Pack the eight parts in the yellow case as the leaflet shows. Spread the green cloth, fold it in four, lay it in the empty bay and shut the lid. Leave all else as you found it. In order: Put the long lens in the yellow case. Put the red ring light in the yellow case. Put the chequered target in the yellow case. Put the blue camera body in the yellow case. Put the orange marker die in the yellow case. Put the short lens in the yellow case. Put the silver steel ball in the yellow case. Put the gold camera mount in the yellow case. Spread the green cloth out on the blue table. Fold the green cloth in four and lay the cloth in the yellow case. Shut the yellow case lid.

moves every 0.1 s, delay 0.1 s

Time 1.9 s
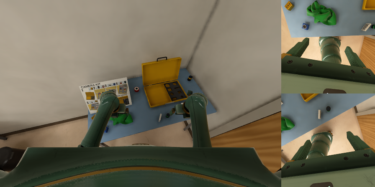C556 R561655316499598520600501499104e558616234 L464656316501599516600499499106e441616240 E500556

R503444510514500500468 L458455509512500501490e477499495
R502455508511500500500e497500507 L460457508512500500500e479499497
R501468506508500499500e504500507 L464460507511499500474e482499499
R501483503e505500504 L472468506509499501500
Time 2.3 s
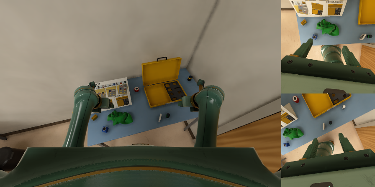C557 R562632320500592539600500500060e555616235 L447637319501594533600499499086e432616237 E500556

R501494501501500500500 L480477505506500501500
L489488503
L496496501501500500500
hold
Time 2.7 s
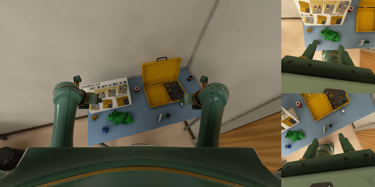C557 R563627321501591542600500499060e556616236 L438627321500591542600500499060e427615237 E500556

hold
hold
R500502500 L500502500e502503500
R500505500e500506500 L500505500e504507500
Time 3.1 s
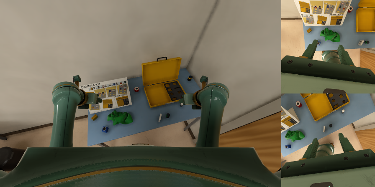C556 R563627321500591542600500500060e556616236 L438627321500591542600500499060e427615237 E500556

R500510500e500510500 L500510500e505511500
R500513500e500514500 L500513500e504515500
R500517500e500518500 L500517499e504519500
R500521500e501521499 L500521500e504521499
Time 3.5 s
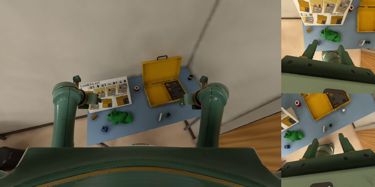C556 R563628321500591542600500500060e557615236 L438628321500591542600500499060e428615237 E500556

R500524500e502521497 L500525500e503522498
R500526499e504521496 L500526500e501521497
R500524499e502521498 L501523499e502521498
R500522499e501521499 L500521499e502521499
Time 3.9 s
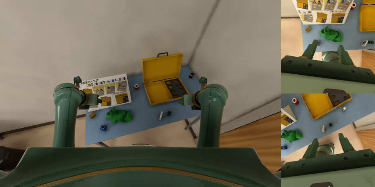C557 R563629321500591542600500500060e558615235 L438629321500591542600500500060e429615236 E500556

R500521500e500521500 L500521500e503521500
R500519500e499521501 L500520500e504521501
R500519500e499521501 L500520500e503521500
R500521500e500521500 L500521500e502521500
